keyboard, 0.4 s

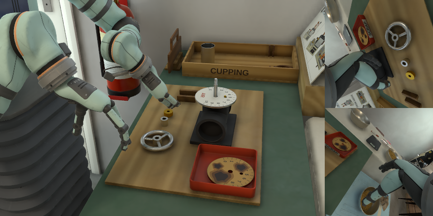R -125 363 526, 0 100 0, 93 0 -38, 81, tips 13 -10 103, 18 89 104, 3 90 105. L -10 484 877, 35 67 66, -58 -40 71, 46, tips 12 -10 104, 17 -68 106, 4 -69 105. Base. Camera 599, -2 51 86, 100 5 0

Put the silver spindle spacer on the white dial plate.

L> a6 f13 w10 k22 q20 j2
